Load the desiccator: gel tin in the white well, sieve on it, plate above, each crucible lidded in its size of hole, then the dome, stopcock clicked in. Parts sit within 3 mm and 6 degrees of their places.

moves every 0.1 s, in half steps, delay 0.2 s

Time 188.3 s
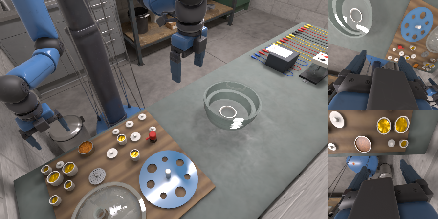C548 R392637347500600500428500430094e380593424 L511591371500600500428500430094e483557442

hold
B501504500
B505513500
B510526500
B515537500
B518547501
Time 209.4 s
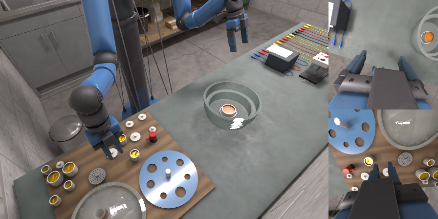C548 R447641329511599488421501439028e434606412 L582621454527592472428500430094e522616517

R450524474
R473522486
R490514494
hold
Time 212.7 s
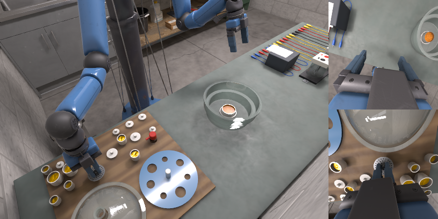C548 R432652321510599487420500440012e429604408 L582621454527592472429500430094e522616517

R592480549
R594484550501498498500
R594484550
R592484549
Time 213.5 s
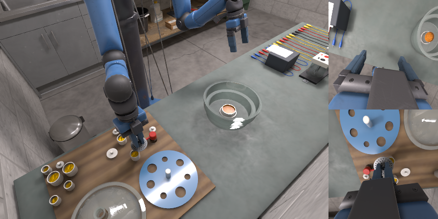C548 R471641341510599487421500439012e442610421 L582621454527592472429500430094e522616517

R593484547
R593484547
R592484549501498498500
R592484549
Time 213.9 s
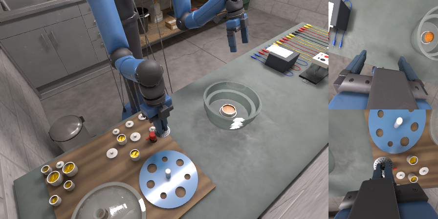C548 R491638352510599487421499439012e449610424 L582621454527592472429500430094e522616517

R592484549
R592484549
R590482548
R590484548
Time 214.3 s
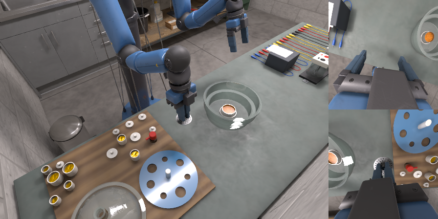C548 R512634362510599487422500438012e458608426 L582621454527592472429500430094e522616517

R592486549500498500500
R594486550
R592490549
R592500549
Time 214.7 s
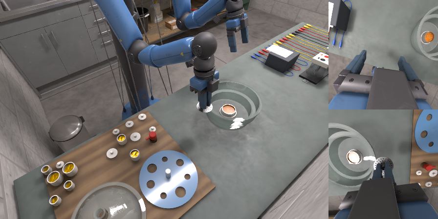C548 R532631373510599487422499438012e469604427 L582621454527592472429500430094e522616517

R587518545499498497500
R578534540
R555546529
R532550517
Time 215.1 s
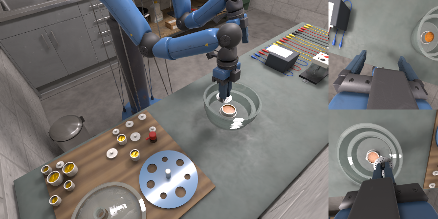C548 R552632384510599487422499437012e480598429 L582621454527592472429500430094e522616517

R512542507
R503526502
R500512500
hold
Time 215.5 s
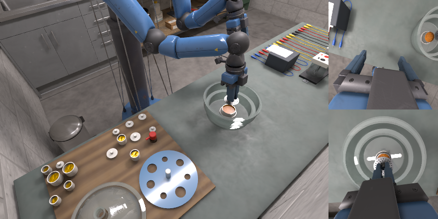C548 R561642388510599487422500437012e484596431 L582622454527592472429500430094e522616517

hold
hold
hold
R500514500
R500530500
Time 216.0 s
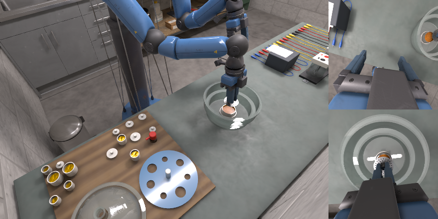C548 R561643388511599487423500437012e483596431 L582622454527592472429500430094e522616517

R497536501
R497536501
R500532500
R500524500
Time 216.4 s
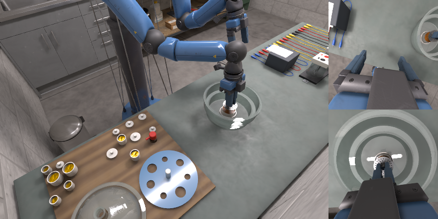C548 R561650388511599487423500437012e483597431 L582621454527592472429500430094e522616517

R500514500
R499510502
hold
hold
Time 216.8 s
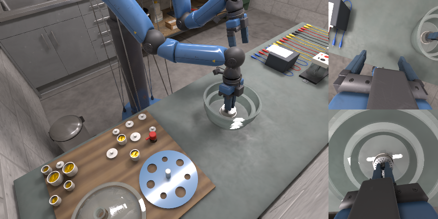C548 R561654388511599487423500437012e483597431 L582621454527592472429500430094e522616517

hold
R500500500500500500510
hold
hold
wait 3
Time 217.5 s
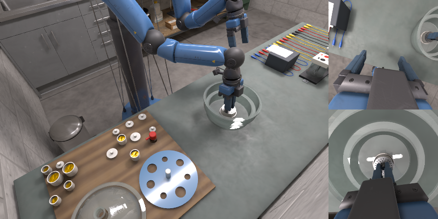C548 R561655388511599487423500437017e483597431 L582621454527592472429500430094e522616517

R500496500
R498476499
R497454498
R487430487500506500500
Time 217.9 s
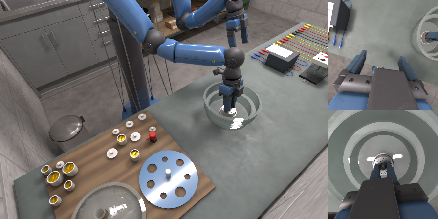C548 R561654388511599487423500437022e483597431 L582622454527592472429500430094e522616517

R473416472502514501500
R455424452502522501500
R437442434500528500524
R427464423499534502500
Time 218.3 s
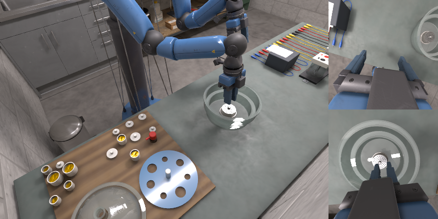C548 R557638384510599486418500442022e482597430 L582621454527592472429500430094e522616517

R422478420499536502500
R420490419500536500500
R420500419500536500500
R423506419500538500500
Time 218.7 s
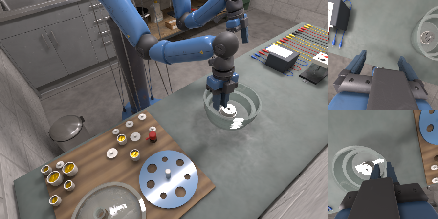C548 R541631367506599484406500465025e477598423 L582621454527592472428500430094e522616517

R423510419500538500500
R422512420499536502500
R422512420499536502500
R422512420500536500500
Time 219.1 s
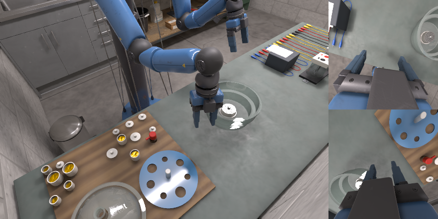C548 R523633349502599483400501492046e471598416 L582621454527592472429500430094e522616517

R422514420500536500500
R423514423500536500500
R426514425499534502500
R436518436499530502500
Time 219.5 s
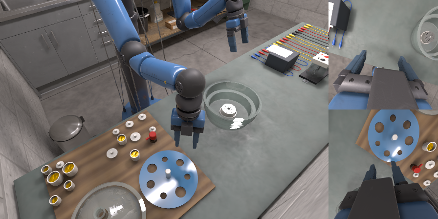C548 R506636332497599484402500520046e465595407 L582621454527592472429500430094e522616517

R451520449498524499500
R469520467498514499500
R483516485500506500500
R493508496
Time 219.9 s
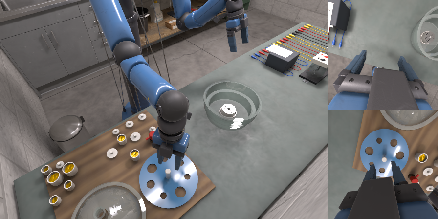C548 R493641318494599485408500540046e461590399 L582621454527592472429500430094e522616517

hold
hold
hold
hold
R501514498
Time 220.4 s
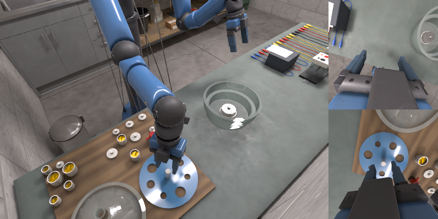C548 R492642317493599485409500541046e460589397 L582621454527592472429500430094e522616517

R501530498
R500542500
R500548500
R500546500
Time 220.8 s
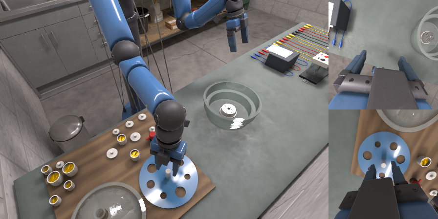C548 R492647317493599485409500541046e460589397 L582621454527592472429500430094e522616517

R500538500
R500528500
R500516500
R500506500
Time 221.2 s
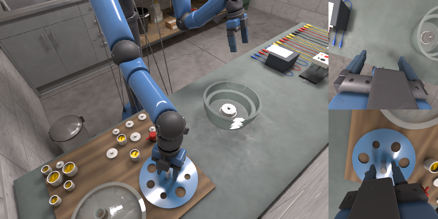C548 R492656317493599485409500541046e461588397 L582621454527592472429500430094e522616517

hold
hold
R500498500500502500463
hold
hold
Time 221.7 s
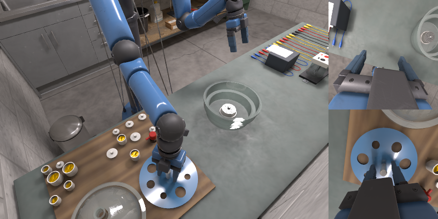C548 R492658317493599485409500541046e461588396 L582621454527592472429500430094e522616517

hold
hold
hold
hold
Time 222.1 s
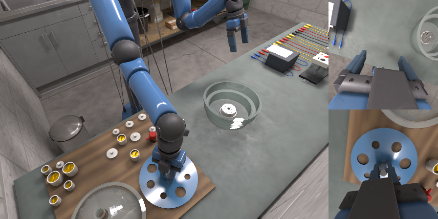C548 R492658317493599485409500542018e461588396 L582621454527592472429500430094e522616517

hold
R499478502
R501454503500498500500
R510430506498488499500
R517416518500478500500
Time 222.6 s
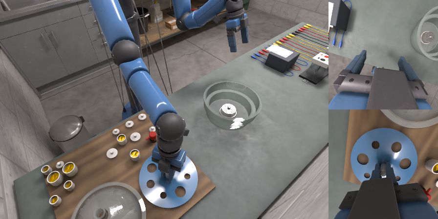C548 R492657317493599486409500542018e461588397 L582622454527592472429500430094e522616517

R524424526499470502500
R527444528500466500500
R529462529500464500500
R529468525500464500500
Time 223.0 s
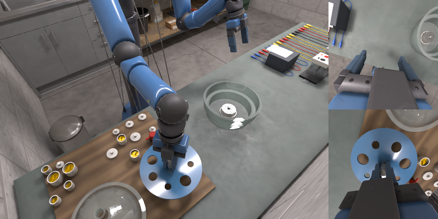C548 R495641320495599484404500528018e461591400 L582621454527592472429500430094e522616517

R530474528500464500500
R529478529500464500500
R528480531500464500500
R529482529500464500500
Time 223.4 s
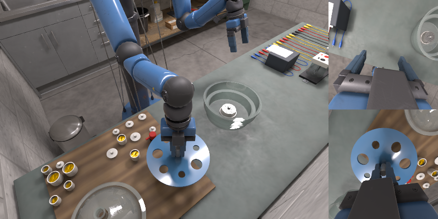C548 R502635326500599483400500500018e462593403 L582622454527592472429500430094e522616517

R529484529500464500500
R527488528500464500500
R527488528500464500500
R528490531500464500500
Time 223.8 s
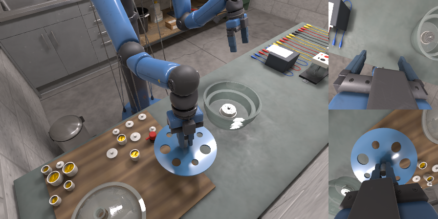C548 R508631333504599484404500473018e464595406 L582621454527592472429500430094e522616517

R528490531500464500500
R528490531500464500500
R527490528500466500500
R527494528501466498500
